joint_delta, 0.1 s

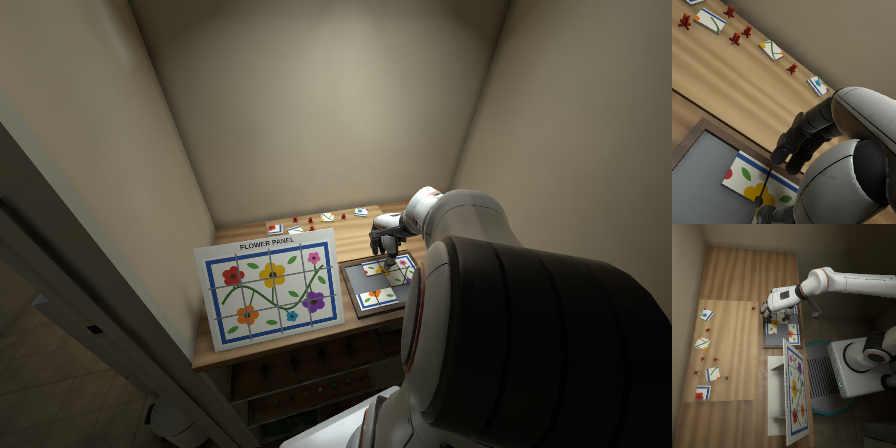R joints 39 -8 128 24 37 -64, 475 -228 951, -1 0 -100, 99 -16 -1, 46, tips 22 32 177, 34 100 178, 9 100 178, -14 57 93, -30 55 85. Torso joints 438. Base. Camera 20 122 1517, 72 -30 -62, -39 -92 0

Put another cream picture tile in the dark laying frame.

R413524473455448641501t500500500i500500500m500500500r500500500l500500500 B500500500
